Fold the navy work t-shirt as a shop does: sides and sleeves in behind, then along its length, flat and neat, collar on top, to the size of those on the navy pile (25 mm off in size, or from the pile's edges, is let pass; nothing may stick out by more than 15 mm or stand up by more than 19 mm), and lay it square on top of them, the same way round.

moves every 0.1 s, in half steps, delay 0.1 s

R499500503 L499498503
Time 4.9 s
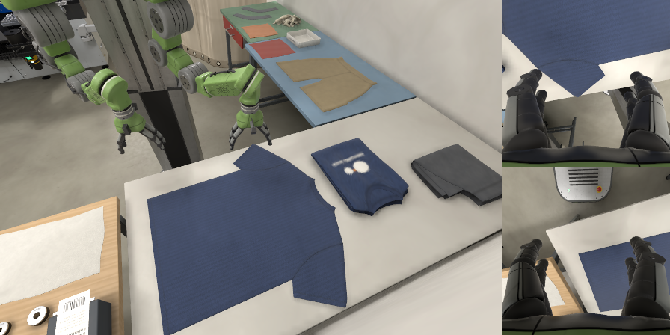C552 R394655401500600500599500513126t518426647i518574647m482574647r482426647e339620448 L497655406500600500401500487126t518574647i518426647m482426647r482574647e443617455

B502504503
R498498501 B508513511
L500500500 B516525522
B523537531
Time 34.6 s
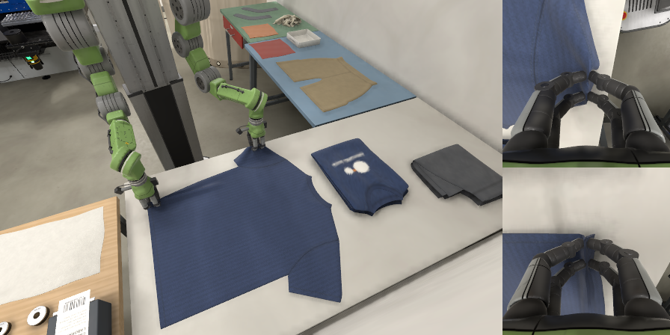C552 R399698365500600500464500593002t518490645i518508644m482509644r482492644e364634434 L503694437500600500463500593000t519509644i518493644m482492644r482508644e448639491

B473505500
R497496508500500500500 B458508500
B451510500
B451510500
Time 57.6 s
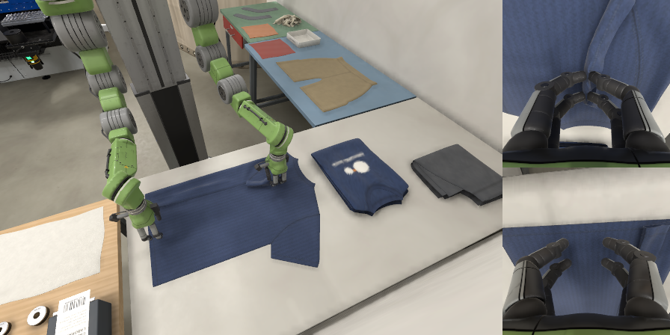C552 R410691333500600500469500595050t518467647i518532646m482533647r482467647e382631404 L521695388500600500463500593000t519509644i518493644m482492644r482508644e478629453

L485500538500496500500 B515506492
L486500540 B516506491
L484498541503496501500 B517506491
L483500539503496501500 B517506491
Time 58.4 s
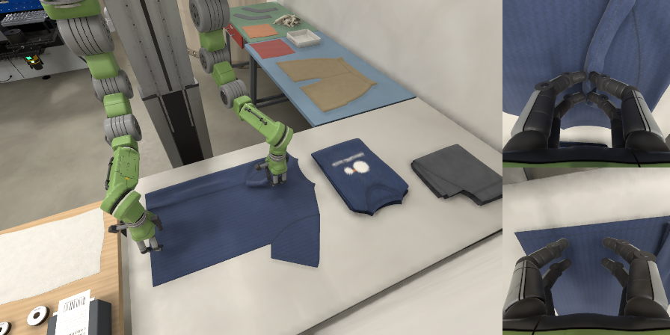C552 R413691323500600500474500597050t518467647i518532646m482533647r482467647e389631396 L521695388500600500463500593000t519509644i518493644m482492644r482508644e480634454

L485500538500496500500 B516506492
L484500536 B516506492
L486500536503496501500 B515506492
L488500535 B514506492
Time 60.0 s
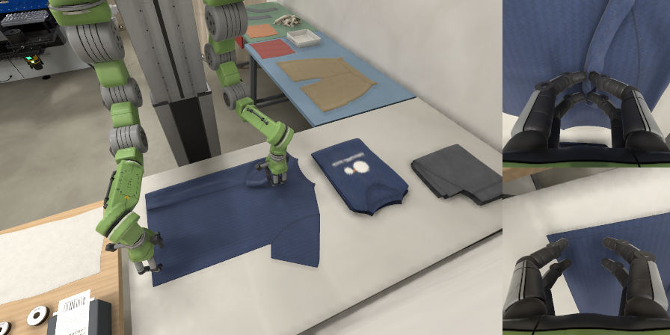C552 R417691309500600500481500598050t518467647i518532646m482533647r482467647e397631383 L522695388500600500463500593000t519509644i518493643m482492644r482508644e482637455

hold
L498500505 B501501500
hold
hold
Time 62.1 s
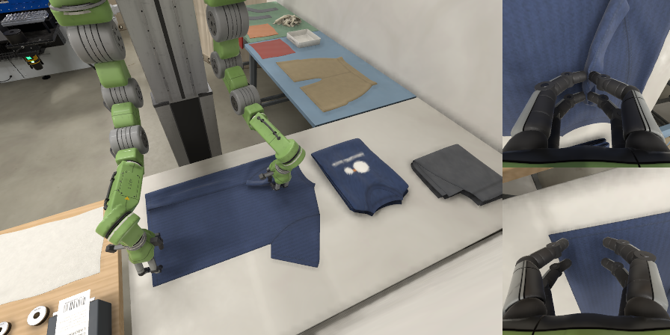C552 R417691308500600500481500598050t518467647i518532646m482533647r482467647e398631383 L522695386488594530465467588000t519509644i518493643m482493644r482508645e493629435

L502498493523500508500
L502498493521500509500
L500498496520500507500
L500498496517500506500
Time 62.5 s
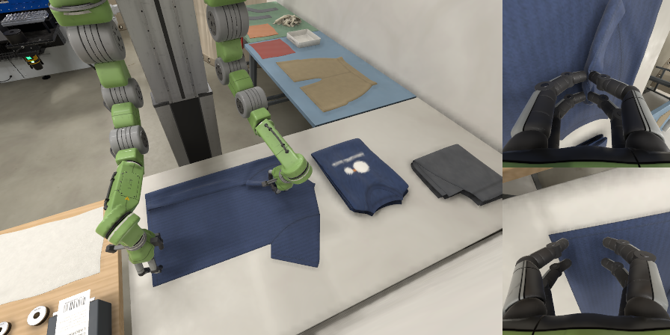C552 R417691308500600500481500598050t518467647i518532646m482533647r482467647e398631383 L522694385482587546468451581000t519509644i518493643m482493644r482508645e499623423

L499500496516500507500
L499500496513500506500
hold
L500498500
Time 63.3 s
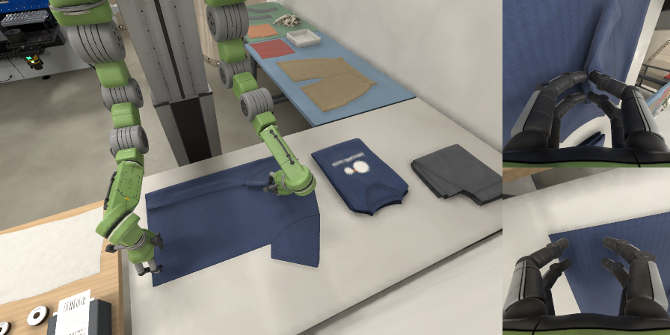C552 R417691308500600500481500598050t518467647i518532646m482533647r482467647e398631383 L522695384479582553470443576000t519509644i518493643m482493643r482508645e502620416

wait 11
Lt500482491i500525486m500525486r500473484
L499496503t500494498i500508497m500508497r500490495
Lt500506501i500492502m500493502r500506501
L499496503t500506502i500491503m500491503r500507502
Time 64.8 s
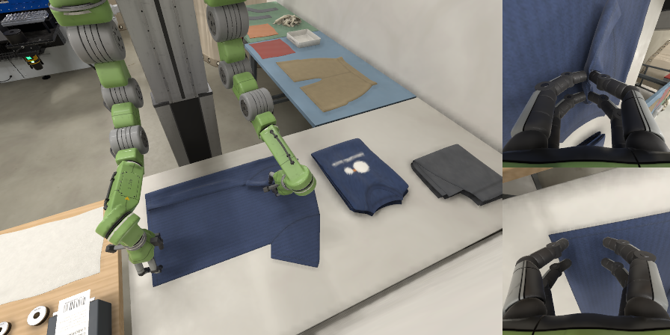C552 R417691308500600500481500598050t518467647i518532646m482533647r482467647e398631383 L522694384479582553470443576001t519510645i518493644m482493644r482509645e502619416

L501496502t500511502i500485503m500485503r500513502
Lt500505501i500493502m500492502r500507501
L500494500t500507500i500492500m500492500r500508500
Lt500501500i500498500m500498500r500502500
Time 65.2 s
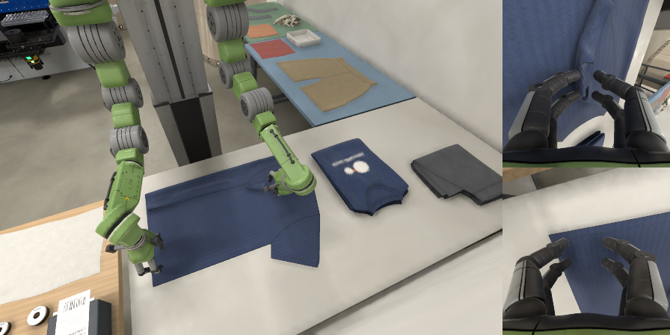C552 R417691308500600500481500598050t518467647i518532646m482533647r482467647e398631383 L523694384479582553470443576021t519519647i518481647m482481647r482519647e502619416

L498494501t500506500i500494500m500494500r500506500
Lt500502500i500498500m500498500r500502500
L499496503t500506500i500494500m500494500r500506500
L501496502t500502500i500498500m500498500r500502500
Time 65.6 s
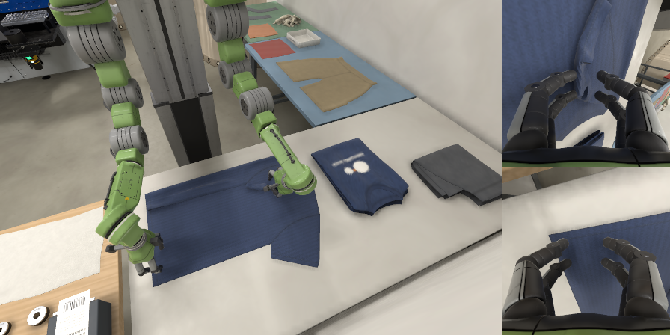C552 R417691308500600500481500598050t518467647i518532646m482533647r482467647e398631383 L522693384479582553470443576030t519523647i518477647m482477647r482523647e502619416

Lt500505500i500494500m500495500r500505500
L498496501i500496500
hold
L499498503
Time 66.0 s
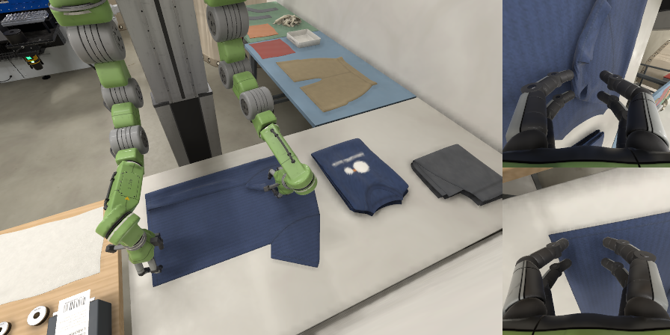C552 R417691308500600500481500598050t518467647i518532646m482533647r482467647e398631383 L523693383479582553470443576039t519528647i518472647m482473647r482527647e502618416

L502500499497500499500r500501500
L502502495495500498500
L503502490492500497500
L504502488490502495500
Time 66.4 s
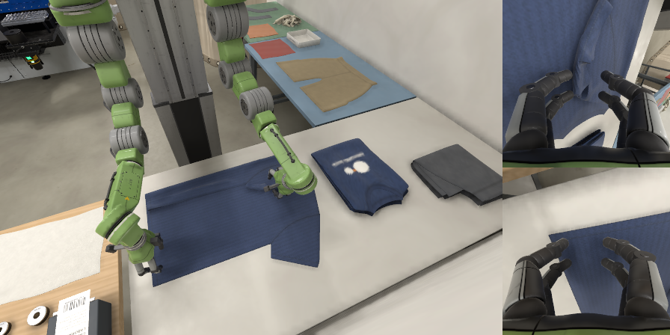C552 R417691308500600500481500598050t518467647i518532646m482533647r482467647e398631383 L523693382480583551469445578042t519529647i518471647m482471647r482529647e502619417

L505502485488502496500
L506504483487500494500
L508502482485500495500
L507502480485500495500
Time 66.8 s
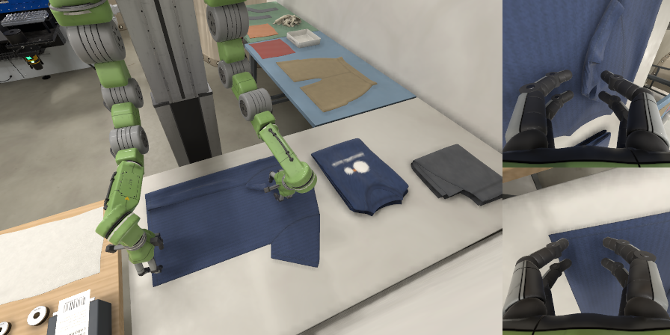C552 R417691308500600500481500598050t518467647i518532646m482533647r482467647e398631383 L524694378483588544468453582042t519529647i518471647m482471647r482529647e501622418

L507502480484500493500
L508502477484500493500
L508500476484500493500
L510498475483500494500
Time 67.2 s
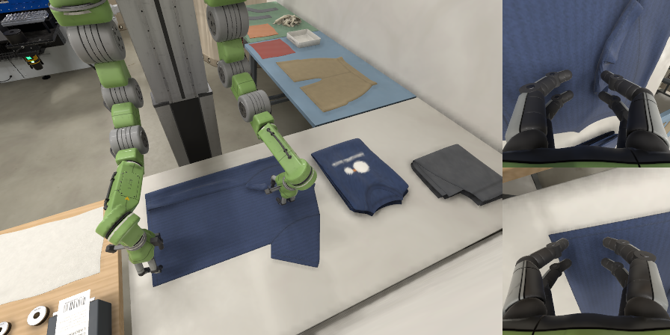C552 R417691308500600500481500598050t518467647i518532646m482533647r482467647e398631383 L526695373487593534466463587042t519529647i518471647m482471647r482529647e500625420

L510498475483500494500
L510496475483500494500
L509496473483500494500
L509494473483500494500
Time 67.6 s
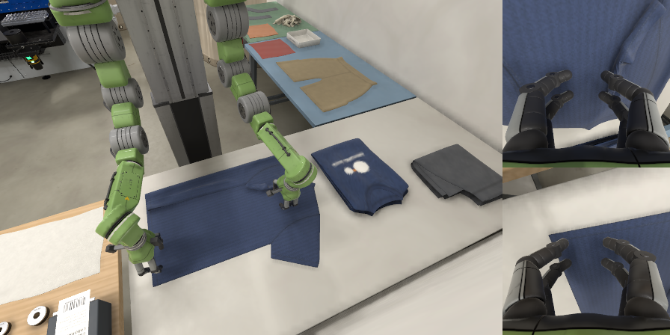C552 R417691308500600500481500598050t518467647i518532646m482533647r482467647e398631383 L529695367491597522465476591042t519529647i518471647m482471647r482529647e499627421

L510494475484500493500
L510492475484500493500
L510492475484500493500
L508492477487500494500
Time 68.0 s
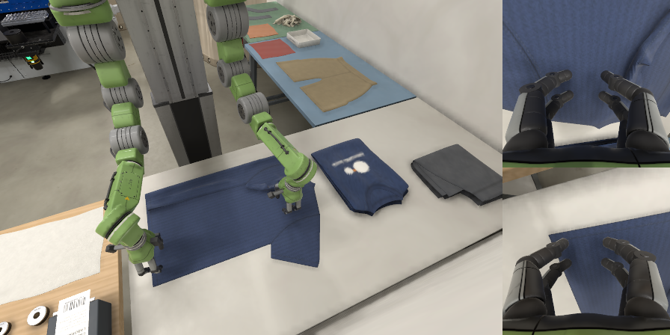C552 R417691308500600500481500598050t518467647i518532646m482533647r482467647e398631383 L531694360495599511464488593042t519529647i518471647m482471647r482529647e499628422

L507494480487500494500
L507492480488500496500
L507492484490500495500
L505492485492500497500
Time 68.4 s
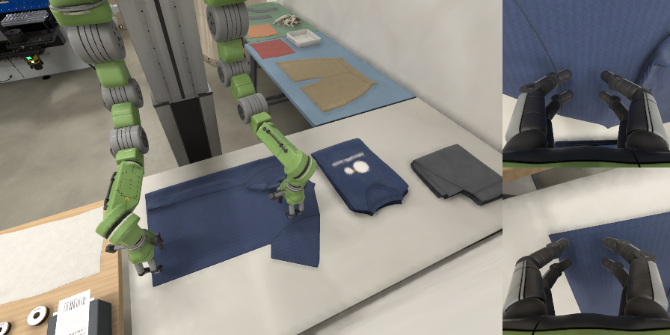C552 R417691308500600500481500598050t518467647i518532646m482533647r482467647e398631383 L533692355499600503464497593042t519529647i518471647m482471647r482529647e498629423

L502496493495500498500
hold
hold
hold
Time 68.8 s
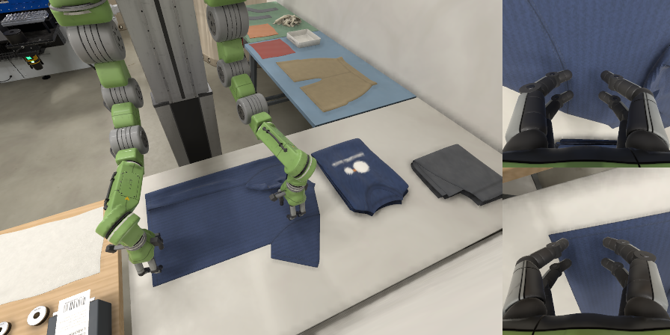C552 R417691308500600500481500598050t518467647i518532646m482533647r482467647e398631383 L533692354500600500464500593042t519529647i518471647m482471647r482529647e498629423

hold
hold
Re501488497 L494498517i500501500r500499500e495492510
L488498535m500501500e487500527
L482496548t500496499i500506499m500506499r500494499
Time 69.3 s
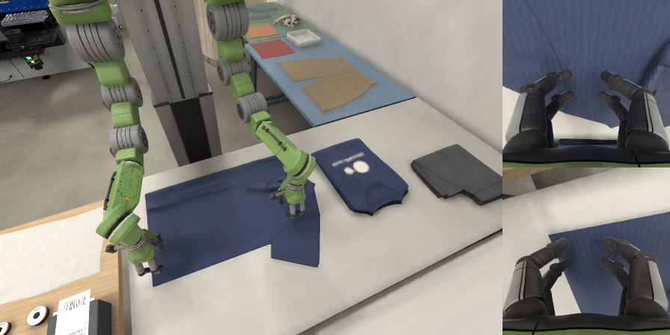C552 R418690308500600500481500598050t518467647i518532646m482533647r482467647e398629383 L532691357500600500464500593041t519529647i518471647m482471647r482529647e497629426

L480498553t500498500i500502500m500502500r500498500
L478496554t500496499i500505499m500505499r500495499
L478500558t500492498i500511497m500511497r500489497
L478502558t500499500i500501500m500502500r500498500
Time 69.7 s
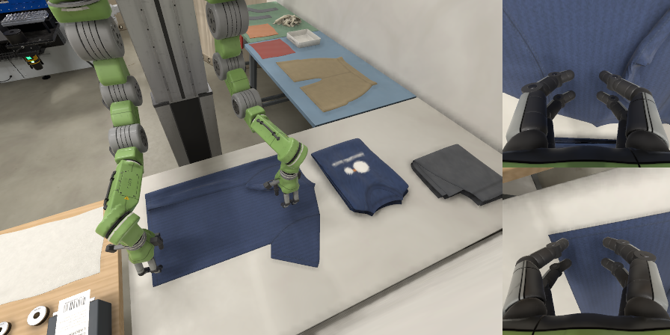C552 R417691308500600500481500598050t518467647i518532646m482533647r482467647e398629383 L528691368500600499464501593031t519524646i518477646m482477646r482523646e492632437

L478504558t500496500i500507499m500507499r500493499
L479504557t500502502i500496502m500496502r500504502
L481506555t500500501i500499501m500498501r500502501
L481508550t500499500i500501500m500501500r500499500
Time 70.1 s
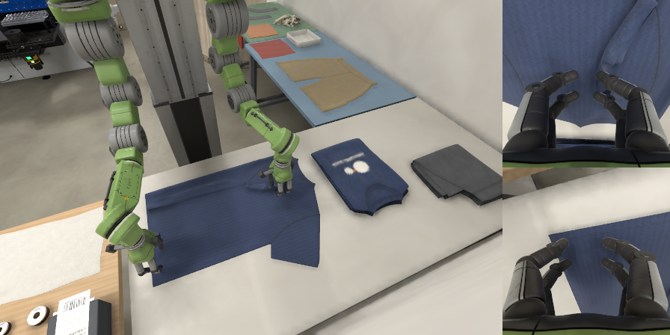C552 R417691308500600500481500598050t518467647i518532646m482533647r482467647e398629383 L524692380500600499464501593028t519523647i518479646m482479646r482521646e486634448

L483510543t500498500i500501500m500500501r500500501
L485512538t500496499i500504499m500505499r500495499
L487512533t500499501i500500501m500500501r500500501
L489512528t500498500i500503500m500504499r500496499
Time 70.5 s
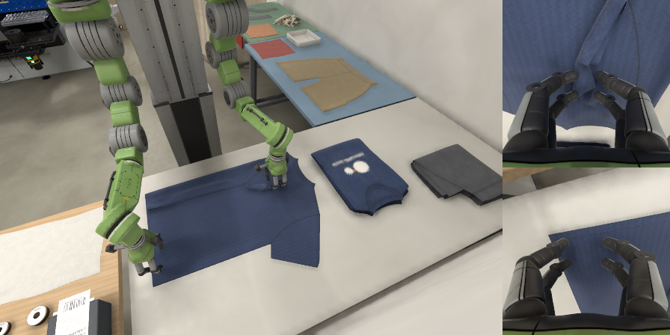C552 R417691308500600500481500598050t518467647i518532646m482533647r482467647e398629383 L520695388500600500464500593022t519520646i518481646m482482646r482519646e482635455

L490512525t500494498i500509497m500509497r500491497
L493512520t500499500i500500501m500499500r500500501
L495508515i500498501m500497501r500503501
L497506510r500505502
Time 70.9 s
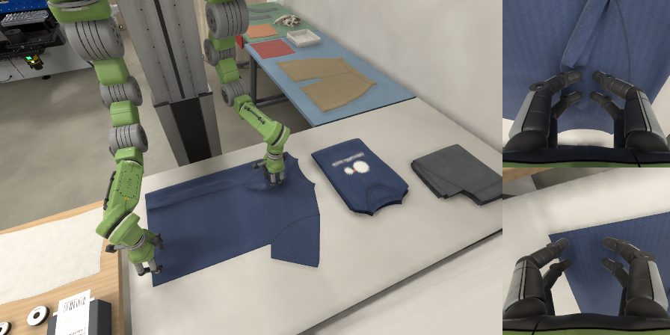C552 R417691308500600500481500598050t518467647i518532646m482533647r482467647e398629383 L519697392500600500464500593018t519518646i518483646m482483646r482517646e480636459

L498502505
hold
hold
L500500500
L500502500
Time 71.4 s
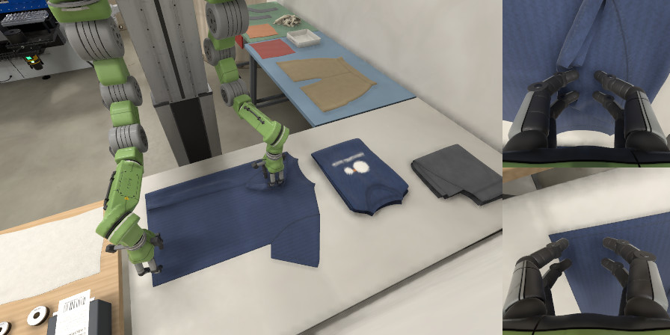C552 R417691308500600500481500598050t518467647i518532646m482533647r482467647e398629383 L519697392500600500464500593021t519519647i518481647m482481646r482519647e480636459

hold
L499504503
L499504503
L499504503
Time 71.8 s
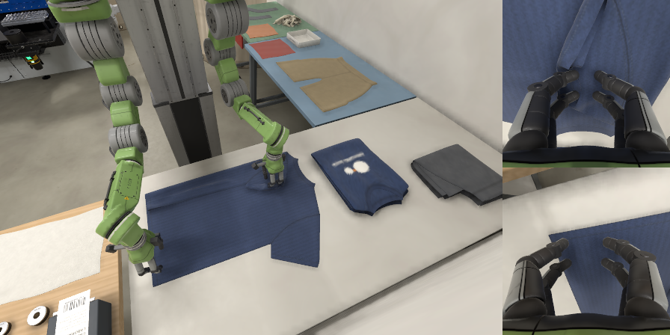C552 R417691308500600500481500598050t518467647i518532646m482533647r482467647e398629383 L519698392500600500464500593021t519519647i518481647m482481646r482519647e480636459

hold
L501502502
L501504502
hold
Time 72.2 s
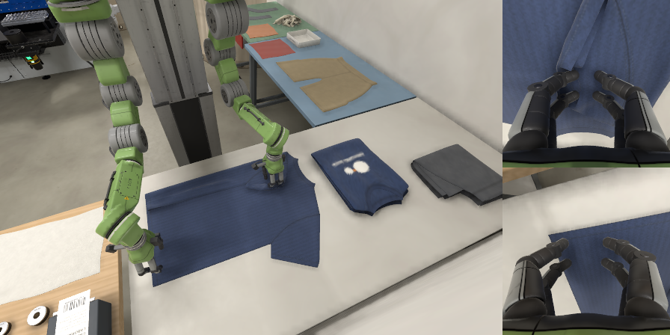C552 R417691308500600500481500598050t518467647i518532646m482533647r482467647e398629383 L519699392500600500464500593021t519519647i518481647m482481646r482519647e480636459

L499502503
hold
Li500499500
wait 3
L498502501
hold
hold
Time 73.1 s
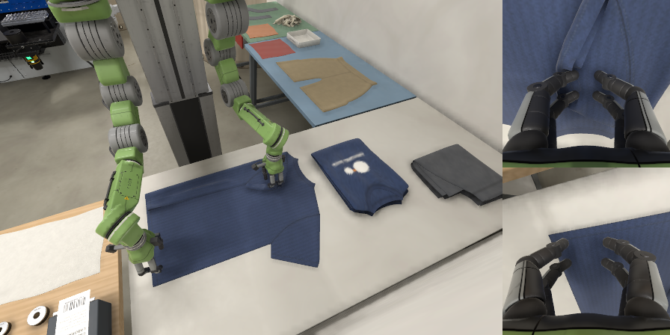C552 R417691308500600500481500598050t518467647i518532646m482533647r482467647e398629383 L519700392500600500464500593021t519519647i518481646m482481646r482519647e480636459

L500502500t500503500i500496501m500497501r500503500
L502502499i500495501m500496501
L501502497t500505500i500492501m500493501r500505500
L502502495i500492501m500493500r500505500
L502502495t500504500i500490501m500491500r500505500
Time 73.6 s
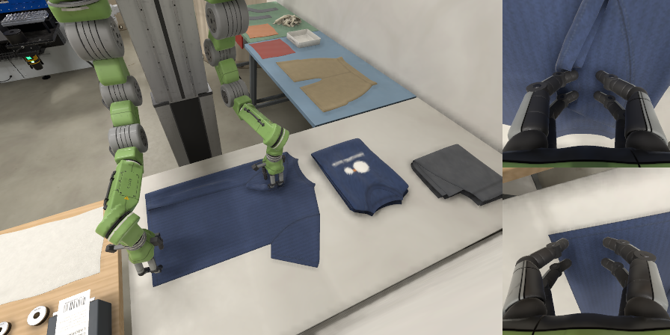C552 R417691308500600500481500598050t518467647i518532646m482533647r482467647e398629383 L519700392500600500464500593028t519522647i518479646m482479647r482522647e480636458

L502500495t500503500i500490501m500491500r500505500
L502500495t500505500i500489500m500490500r500507500
L502502495i500490500m500491500r500507500
L502502495t500505500i500489500m500491500
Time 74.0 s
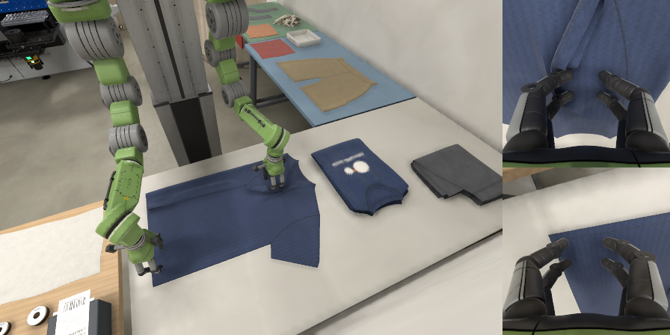C552 R417691308500600500481500598050t518467647i518532646m482533647r482467647e398629383 L520700390500600500464500593040t519527647i518471646m482470646r482527646e481637457

L502500495t500504500r500504500
L502502495t500507500i500490500m500492500r500506500
L502502495t500505500i500492500
L502500495t500505500i500490500m500492500r500508500
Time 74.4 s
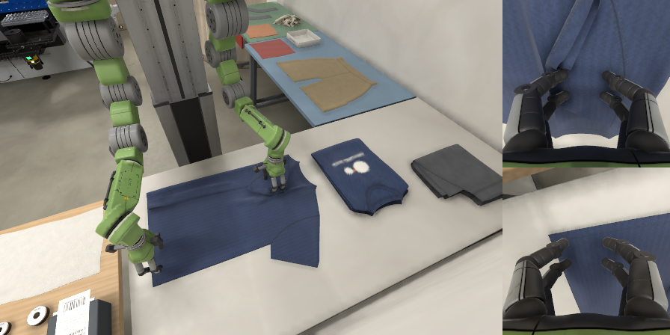C552 R417691308500600500481500598050t518467647i518532646m482533647r482467647e398629383 L520700389500600500464500593053t519533646i518464646m482464646r482532646e482637456

L502500495t500504500i500492501m500494501r500507500
L502502495t500506500i500492501m500492501r500509500
Lt500504500r500507500
L501502497t500505500i500493500m500493500r500509500
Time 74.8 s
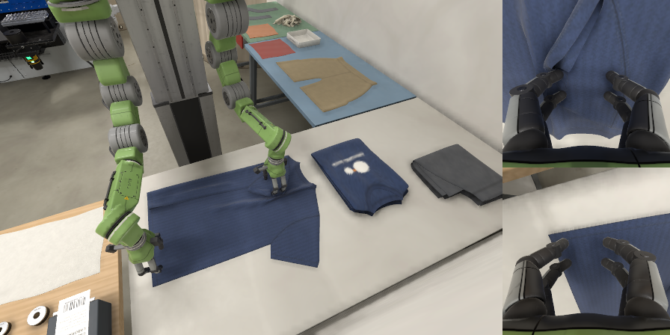C552 R417691308500600500481500598050t518467647i518532646m482533647r482467647e398629383 L521700388500600500464500593065t519538646i518457646m482458646r482540646e482636455

L502502495m500494500
L502500495t500504500i500493500m500492500r500508500
L502500495t500503500
L502500495t500505500i500493500m500492500r500506500
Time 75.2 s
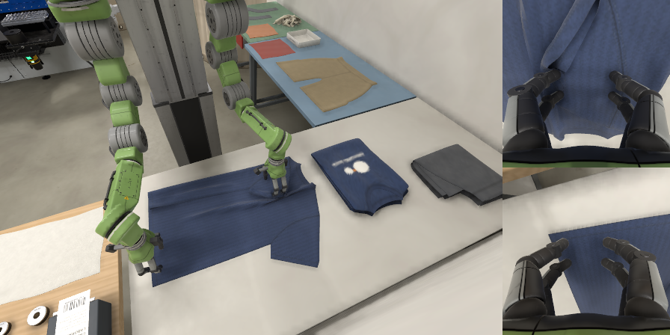C552 R417691308500600500481500598050t518467647i518532646m482533647r482467647e398629383 L521700387500600500464500593073t519542646i518453646m482453646r482548646e483636454

L502502495
L502502495t500505500i500493500m500493500r500505500
L502500495
L502502495t500505501i500493500m500493500r500505500
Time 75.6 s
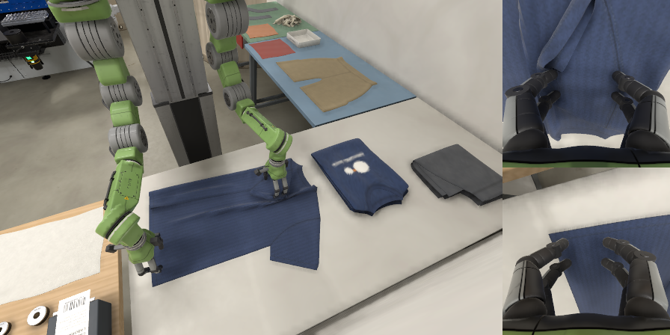C552 R417691308500600500481500598050t518467647i518532646m482533647r482467647e398629383 L521700386500600499464501593083t519547646i518448646m482448647r482552646e483636453

L502502495t500504501
L502502495t500505500i500493499m500494499r500506499
L500502496t500505499
L500502496t500507499i500492499m500494499r500506499
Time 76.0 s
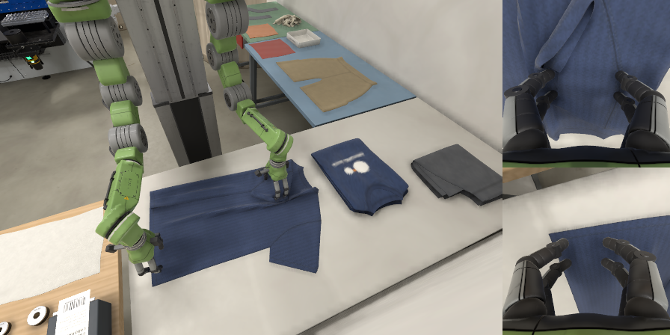C552 R417691308500600500481500598050t518467647i518532646m482533647r482467647e398629383 L522700385500600499464501593091t519552647i518444646m482443646r482556646e484636452

L502502495t499507499r500505500
Li500494500
Lt499503500i500496500m500498500r500501501
Li500498500m500499500r500499501
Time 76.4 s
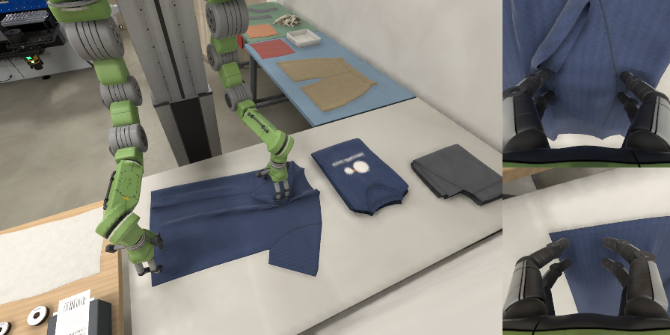C552 R417691308500600500481500598050t518467647i518532646m482533647r482467647e398629383 L522700384500600500464501593103t518559646i518439646m482439646r482561646e484636451

Lt500498501i500500501m500502501
Lt501491501i500510502m500511502r500490502
Lt501493501i500508501m500510502r500491501
L501502502500500500500t500498500i500504500m500505500r500495500
L499504503497500499500t500504500i500498500m500497500r500502500
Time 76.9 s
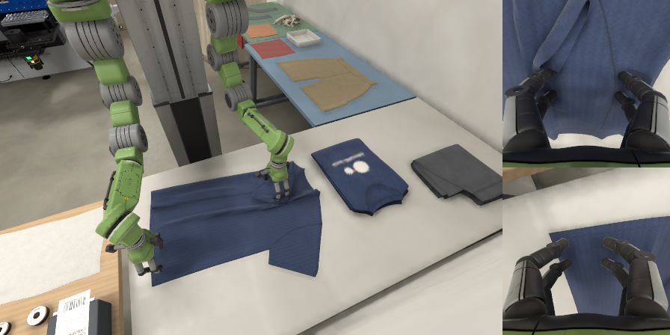C552 R417691308500600500481500598050t518467647i518532646m482533647r482467647e398629383 L522700383500600499464501593092t519553647i518445647m482446647r482554648e484636451

L499504503495498498500t500506499i500496499m500495499r500505499
L499502503t500505499i500495499m500495499r500505499
Lt500504499r500505499
Lt500503500i500497500m500499500
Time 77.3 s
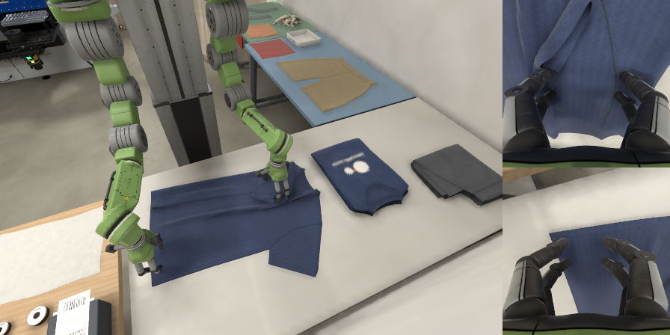C552 R417691308500600500481500598050t518467647i518532646m482533647r482467647e398629383 L522700383501600497463503593100t518558646i518442647m482442646r482558646e484637452

L499504503
Li500498500
hold
L498504505t500502500i500497499m500498500r500503500
L497504510
L494504513t500504500i500495500m500497500r500504501
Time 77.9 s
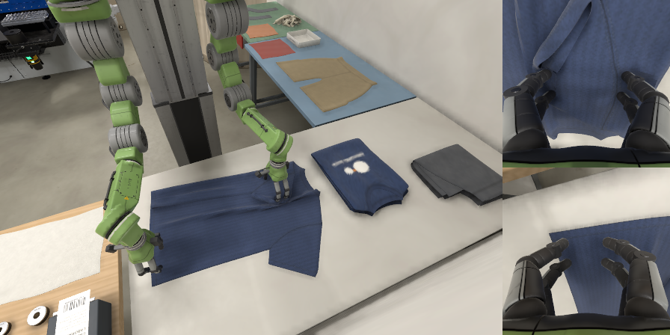C552 R417691308500600500481500598050t518467647i518532646m482533647r482467647e398629383 L522700384501600497463503593105t518560646i518440646m482441647r482561646e483637453

L495504515t500504500i500496500m500497500
L495504515t500505500i500495500m500495500r500504500
L495504515t500505500
L493504516t500505500i500496500m500495500r500505500
